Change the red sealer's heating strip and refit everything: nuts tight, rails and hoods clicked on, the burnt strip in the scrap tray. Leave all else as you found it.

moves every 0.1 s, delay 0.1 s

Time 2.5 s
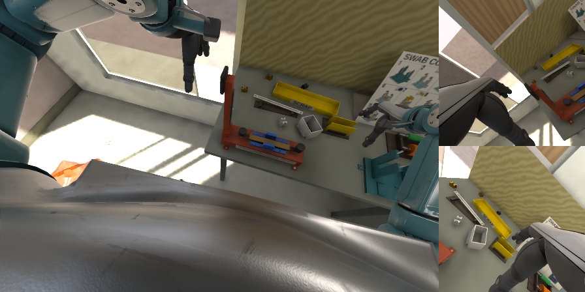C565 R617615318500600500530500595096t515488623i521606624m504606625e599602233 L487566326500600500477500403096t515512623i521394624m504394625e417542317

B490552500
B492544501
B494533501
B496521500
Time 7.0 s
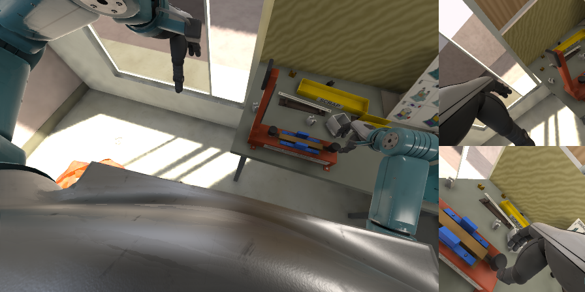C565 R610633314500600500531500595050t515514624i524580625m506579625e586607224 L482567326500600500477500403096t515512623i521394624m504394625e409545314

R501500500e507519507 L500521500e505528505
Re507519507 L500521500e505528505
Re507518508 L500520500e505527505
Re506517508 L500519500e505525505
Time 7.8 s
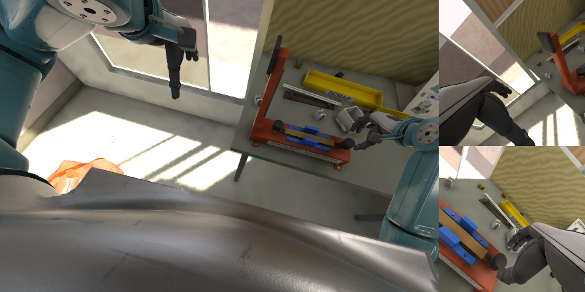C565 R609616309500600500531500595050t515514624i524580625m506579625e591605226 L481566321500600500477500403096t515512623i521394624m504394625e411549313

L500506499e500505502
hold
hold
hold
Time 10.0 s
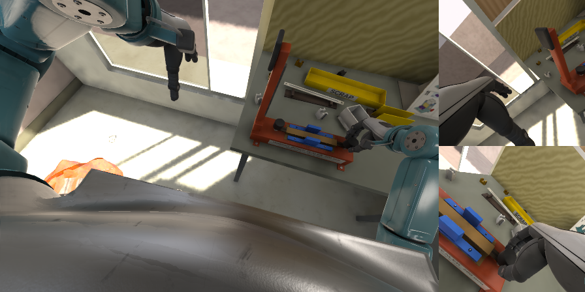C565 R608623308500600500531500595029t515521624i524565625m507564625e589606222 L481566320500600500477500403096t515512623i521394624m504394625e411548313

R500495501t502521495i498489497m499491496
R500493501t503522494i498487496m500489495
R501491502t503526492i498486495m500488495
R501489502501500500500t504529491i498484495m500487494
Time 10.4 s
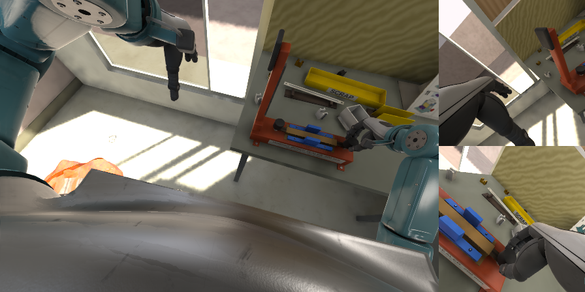C565 R608622308500600500531500595026t515523624i524564625m506563624e589606222 L481566320500600500477500403096t515512623i521394624m504394625e411548313

R500493501t503528491i498486495m499488495
Rt503529491i497485495
R500499501t503526492i497487496m499489496
Rt504529490i497486495m500488495
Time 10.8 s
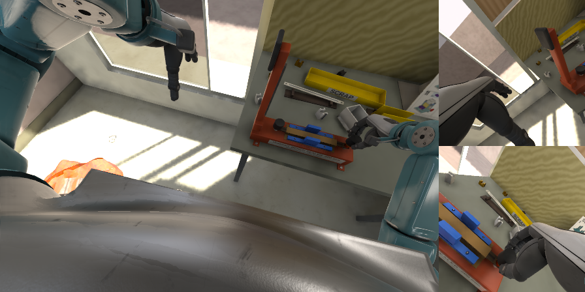C565 R609619309500600500531500595025t515522624i524563625m506562624e590605224 L481566320500600500477500403096t515512623i521394624m504394625e411548313

Rt504531490i498485495
R500499500t503528491i498486495m500489495
R500494500t502522494i498489496m499492497
R502489498t502518496i498491497m499494498
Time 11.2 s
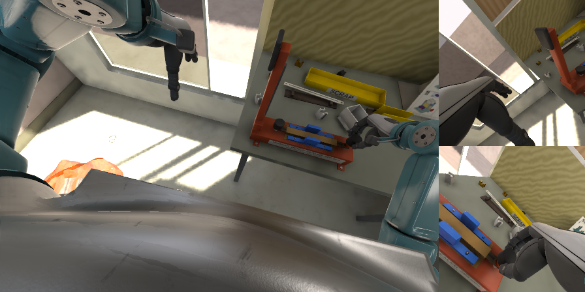C565 R609618309500600500531500595025t515523624i524563625m507563624e590605224 L481566320500600500477500403096t515512623i521394624m504394625e411548313

R511490488t501511498i499494498m500497499
R520497477t501509498i499495498m500498499
R523512472t501508499i499495499
R521526474t501507499i499495499
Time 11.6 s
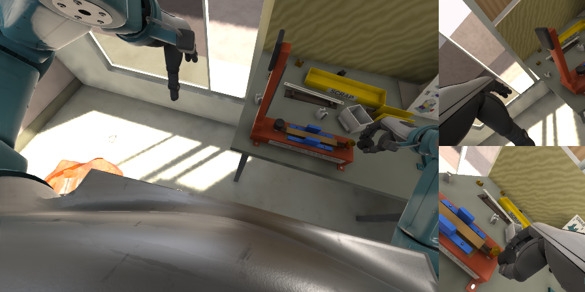C565 R614616303500600500531500595027t515522624i524564625m506564625e593604221 L481566320500600500477500403096t515512623i521394624m504394625e411549313

R517535479
R513538485
R508533490t501507499i500496499
R505525494t501506499m500498500
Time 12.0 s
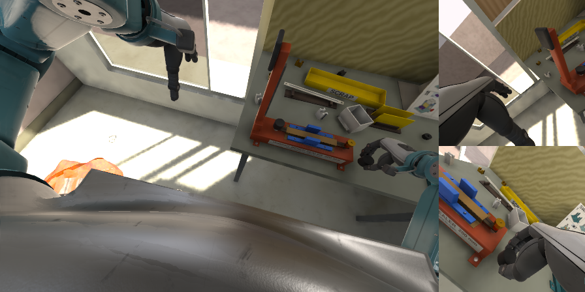C565 R621630295500600500531500595027t515521624i524564625m506564625e590605209 L481566320500600500477500403096t515512623i521394624m504394625e411549313

R502519497
R500515499
R500510500i499496499
R500506501
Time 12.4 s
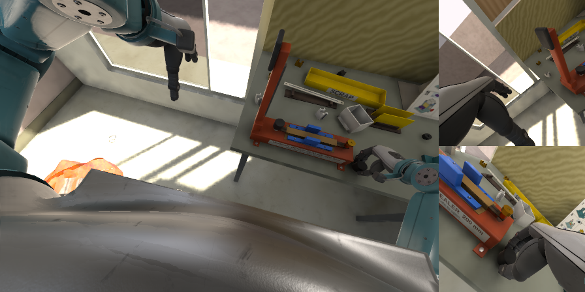C565 R622638293500600500531500595028t515521624i524564626m506564625e588606206 L481566320500600500477500403096t515512623i521394624m504394625e411548313

hold
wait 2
Rt500503500i500498500m500499500
Rt499500500i500499500m500499500
Rt500499500i500501500m500501500
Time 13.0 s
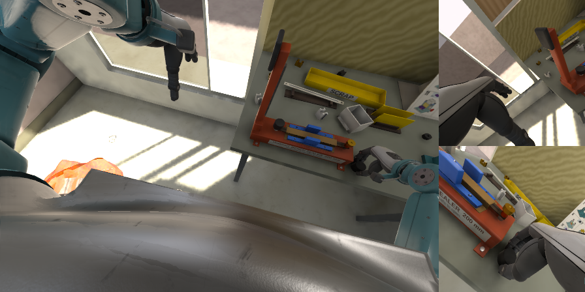C565 R622639294500600500531500595028t515521624i524564626m506564625e587606206 L481566320500600500477500403096t515512623i521394624m504394625e411549313

Rt500499500i500502500m500502500
Rt500498500i500503500m500503500
Rt500497500i500503500m500504500
Rt500493500i500511500m500512500
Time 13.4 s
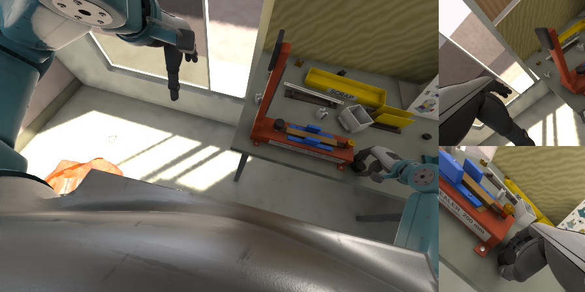C565 R622639294500600500531500595032t515519625i524567626m506566626e587606206 L481566320500600500477500403096t515512623i521394624m504394625e411549313

Rt500493500i500512500m500513500
Rt500496500
Rt501500500
Rt500501500
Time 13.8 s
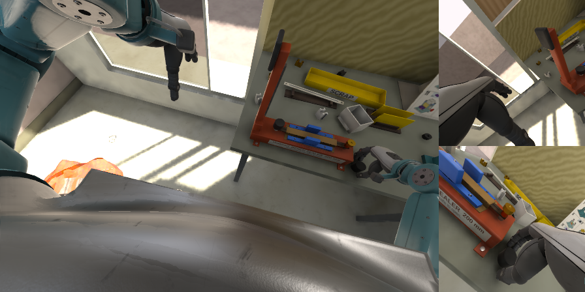C565 R622639294500600500531500595051t515513625i524579626m506579626e587606206 L481566320500600500477500403096t515512623i521394624m504394625e411548313

hold
R500491500t500501500e500500503
R500476500
R499464501500498500500
R496459503500495500500
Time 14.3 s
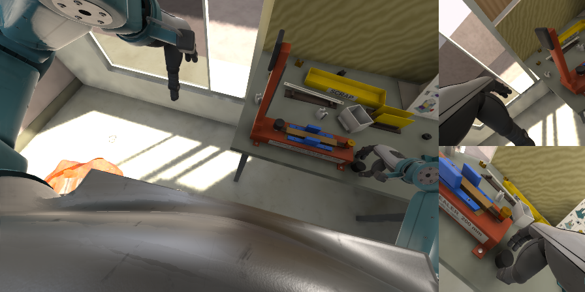C565 R622634294500600500531500595050t515514625i524579626m506579626e588606207 L481566320500600500477500403096t515512623i521394624m504394625e411549313

R488459508500493500500
R476463515500492500500
R464472520500492500500
R457482523500492500500
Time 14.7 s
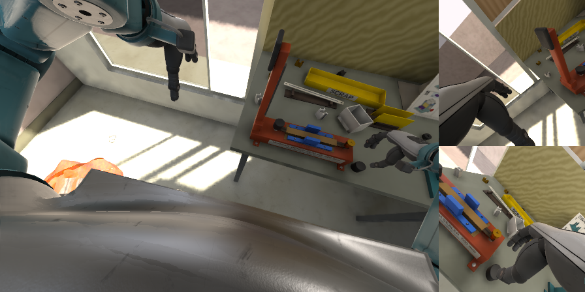C565 R616618297500600500522500598050t515514625i524579626m506580626e595603213 L481566320500600500477500403096t515512623i521394624m504394625e411549313

R454489524500492501500
R452493523500492501500e488505528
R451496523500492500500
R451498523500492500500
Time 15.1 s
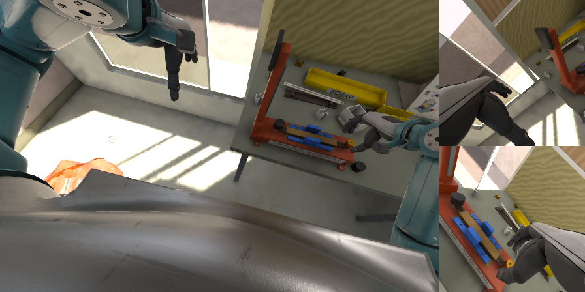C565 R597612307500600500510500599050t515514625i524579626m506580626e593604224 L481566320500600500477500403096t515512623i521394624m504394625e411549313

R451499522500492501500
R451500522500492501500
R451501522500492500500
R451503521501492500500
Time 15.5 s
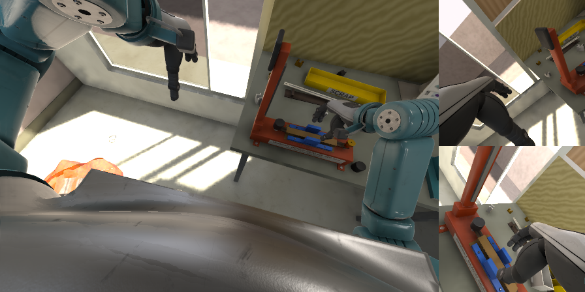C565 R576611316500600500499500600050t515514625i524579626m506580626e586605235 L481566320500600500477500403096t515512623i521394624m504394625e411548313

R454503519501492501500
R461504516500492501500e493496517
R472505512500494500500e500495512
R483505507500495500500
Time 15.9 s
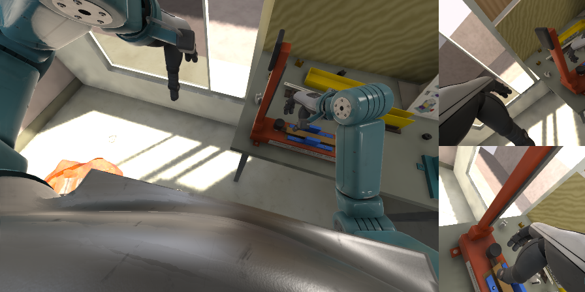C565 R557613324500600500487500599050t515514625i524579626m506580626e579604244 L481566320500600500477500403096t515512623i521394624m504394625e411548313

R491503504
hold
R500501500
hold
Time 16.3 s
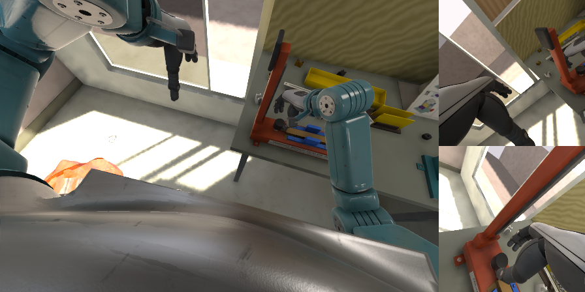C565 R552614326500600500482500598050t515514625i524579626m506580626e579604246 L481566320500600500477500403096t515512623i521394624m504394625e411549313

hold
hold
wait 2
R500513500t500505500i500494500m500495500
R500525501
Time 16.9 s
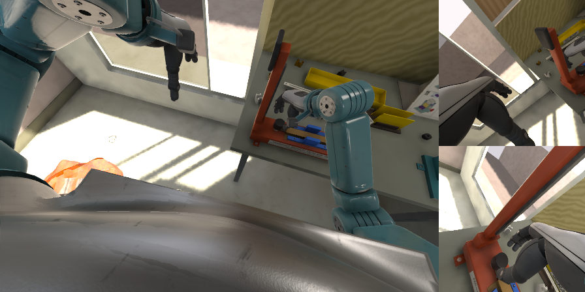C565 R552615326500600500483500598050t515514625i524579626m506579626e579604246 L481566320500600500477500403096t515512623i521394624m504394625e411549313

R500522500501500500500t500505500i500494500m500495500
R500512500t500505500i500493500m500495500
Rt500504500i500493500m500494500
Rt500504500i500493500m500495500
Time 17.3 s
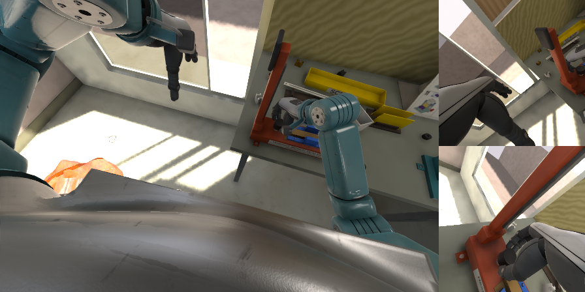C565 R552622327500600501483499598036t515520625i524571626m506573626e578606242 L481566320500600500477500403096t515512623i521394624m504394625e411549313

R500500500t500505500i500493500m500494500
Rt500500499i500493500m500494500
Ri499498500m500494500
Ri499499499m500497500
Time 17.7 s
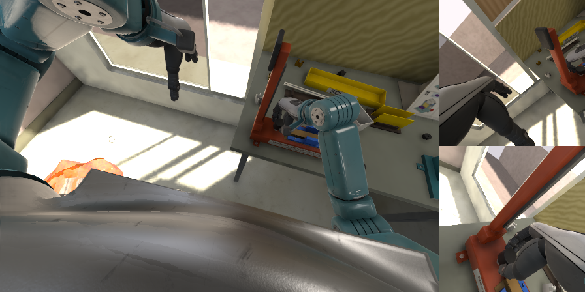C565 R552622327500600501483499598029t515521625i525565627m506566626e578606241 L481566320500600500477500403096t515512623i521394624m504394625e411549313

Rt501514498i498491498m500496498
Rt502526494i498485496m500491496
Rt502527493i498485495m500490495
Rt502524494i498486495
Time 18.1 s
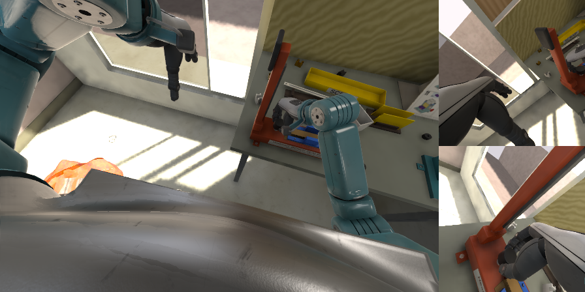C565 R552623327500600501483499598026t515523624i524564626m507564625e578606241 L481566320500600500477500403096t515512623i521394624m504394625e411549313

Rt502523494
Rm499491496
R500498500
R500495501
R500493501t502525493i498485495m500490496
R500491502t503528491i497484494m500489495
R500489502t503531490i497482494m500487495
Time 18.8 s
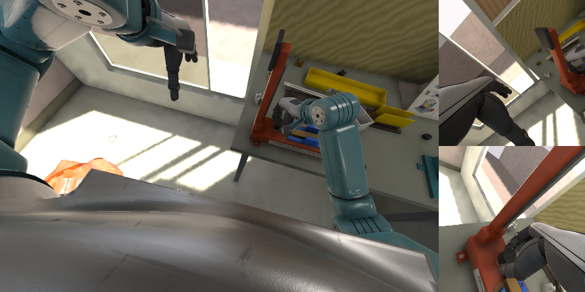C565 R552622326500600500483500598026t515523624i525564626m506564625e578605242 L481566320500600500477500403096t515512623i521394624m504394625e411548313

R499491501t504532489m499487494
Rt503529490i497483494m500489495
Rt503525492i497486495m500491496
Rt503528491i497485495m500491496
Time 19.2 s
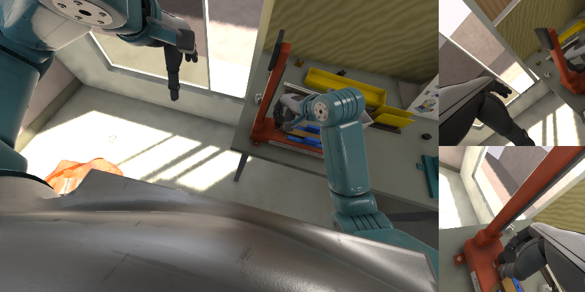C565 R552619327500600500483500598025t515523625i525564626m506563625e578605244 L481566320500600500477500403096t515512623i521394624m504394625e411549313

R500500501t504531489i497483494m499489495
R500499501t504530491i497484495m499490496
R500494501t503524493i497487496m500493497
R501489503t502520495i497489496m500495498
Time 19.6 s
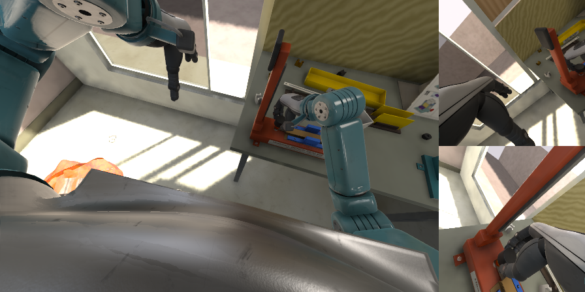C565 R552618327500600501482499598025t515523624i525564626m506563625e578605244 L481566320500600500477500403096t515512623i521394624m504394625e411549313

R508491514t502515497i498490497m501496499
R516494527499501500500t502510498i499492498m500498499e515485522
R524498535t502509498i499493498e518481525
R527500538500502500500e512482523
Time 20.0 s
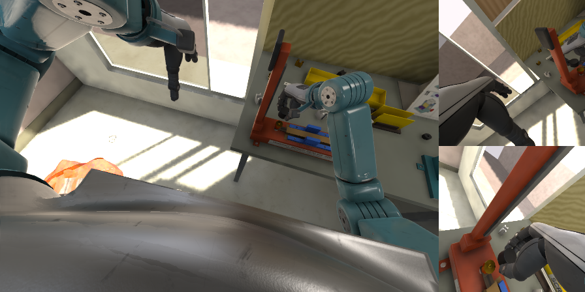C565 R556615335500600500483500599027t515523624i525564626m506565625e581601250 L481566320500600500477500403096t515512623i521394624m504394625e411549313

R520506540e501485524
R510512542501501500500t501511498i498492498e495484526
R501520542501501500500e497482525
R495525539t501510498e499479525
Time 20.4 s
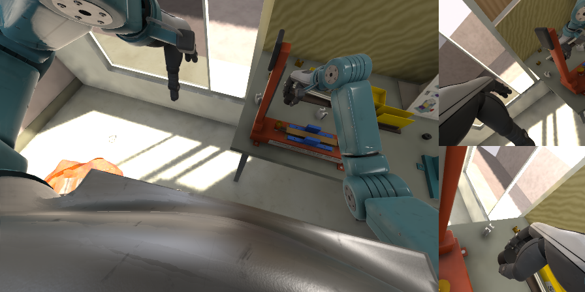C565 R563618352499600500485500599027t515523624i524565626m506565625e583594261 L481566320500600500477500403096t515512623i521394624m504394625e411549313

R495530534501502499500e493482523
R497531530
R498528522
R499522514
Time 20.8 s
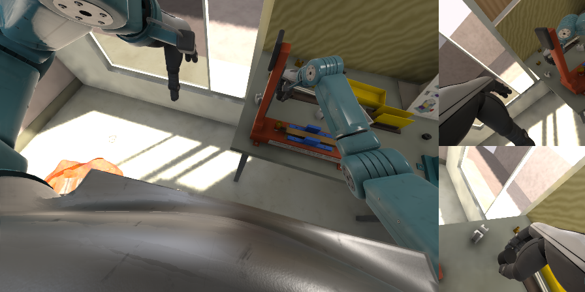C565 R562630367500600500487500599027t515522624i524565626m506565625e580586271 L481566320500600500477500403096t515512623i521394624m504394625e411549313

R500518507
R500515502
R500510500
R499506500
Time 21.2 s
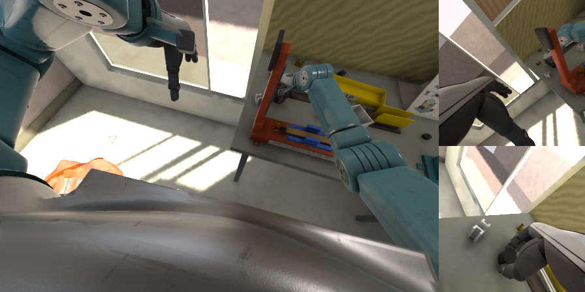C565 R562638369500600500487500599027t515522624i524565626m506565625e576584274 L481566320500600500477500403096t515512623i521394624m504394625e411549313

R499503500
hold
hold
hold
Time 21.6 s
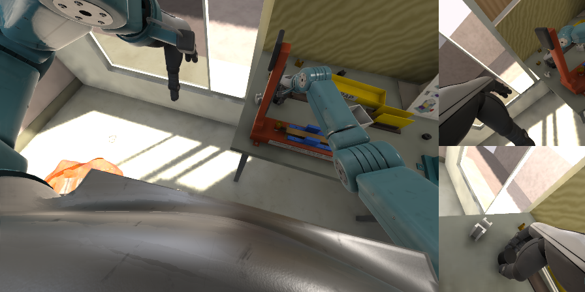C565 R562639369500600501487499599027t515522624i524565626m506565625e575584274 L481566320500600500477500403096t515512623i521394624m504394625e411549313

Rt501505499i500496499m500499500
Rt499500500i500499500m500499500
Rt500499500i500501500m500501500
Rt500499500i499502500m500502500
Rt500498500i500503500m500503500
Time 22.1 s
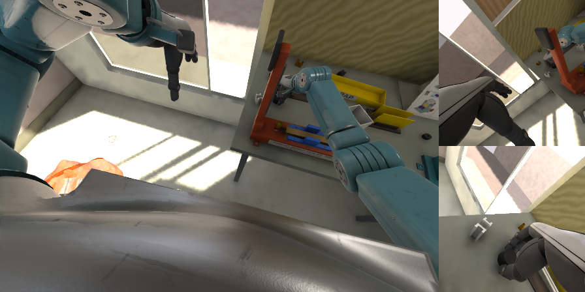C565 R562639369500600501487499599029t514521624i525565626m506565625e575584274 L481566320500600500477500403096t515512623i521394624m504394625e411549313

Rt500497500i500503500m500503500
Rt501492500i500511499m500509500
Rt501494500i500511499m500509500
Rt501498500m500508500
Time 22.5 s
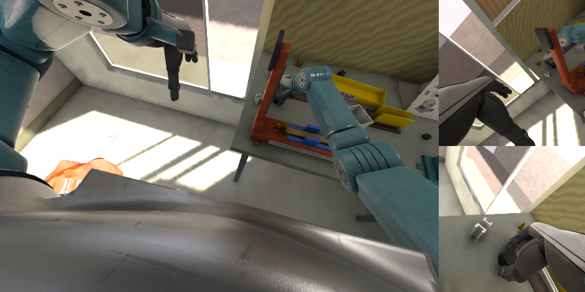C565 R562639369500600501487499599037t515518624i524570626m506570625e575584274 L481566320500600500477500403096t515512623i521394624m504394625e411549313

Rt500501500i500503500
hold
hold
R500491500
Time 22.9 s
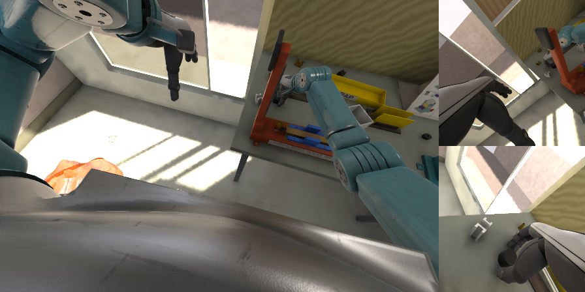C565 R562639369500600501487499599047t515515624i524578626m506578625e575584274 L481566320500600500477500403096t515512623i521394624m504394625e411549313

R500476500
R502468493500503500500
R506469480500506500500
R510473467499508501500e526515475
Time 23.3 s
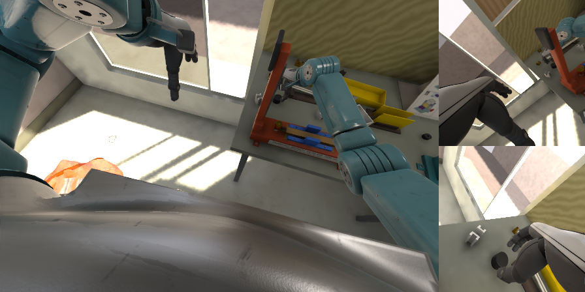C565 R563629367500600501490499599047t515516624i524578626m506578625e578584273 L481566320500600500477500403096t515512623i521394624m504394625e411549313

R512475459499509501500e528515471
R512478455499509500500
R513482453499509500500
R513488451499510500500
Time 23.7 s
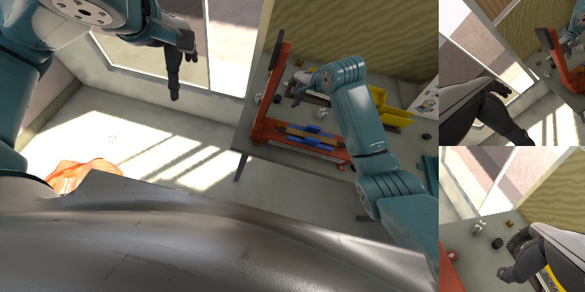C565 R567618350500600501503499600047t515516624i524578626m506578625e588591261 L481566320500600500477500403096t515512623i521394624m504394625e411549313

R514493450499510500500
R514497449499509500500
R514500449499509500500e520506459
R514502453499509500500e519502461
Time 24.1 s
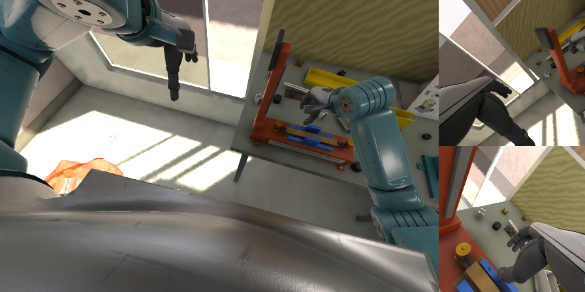C565 R573615328500600501517499599047t515516624i524578626m506578625e596596245 L481566320500600500477500403096t515512623i521394624m504394625e411549313

R512503460499509500500e513502466
R508504470499508500500e507502474
R505503481499506500500
R503501490499504500500
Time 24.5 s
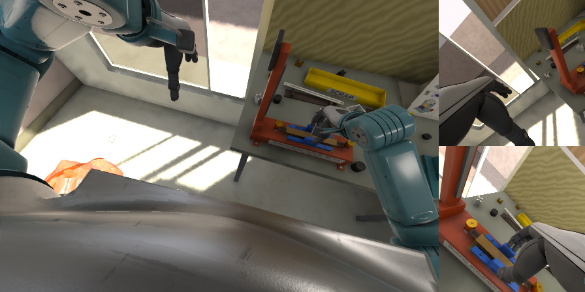C565 R578616313500600501529499596047t515516624i524578626m506578625e602598231 L481566320500600500477500403096t515512623i521394624m504394625e411549313

hold
R500500499500500500500
R500500500
hold
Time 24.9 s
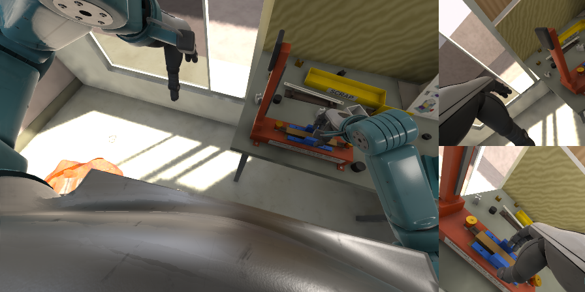C565 R578617311500600500531500595047t515516624i524578626m506578625e602598229 L481566320500600500477500403096t515512623i521394624m504394625e411549313

hold
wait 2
R500512500t500506500i500494500m501495500
R500521500
R500519500i500494500m500495500
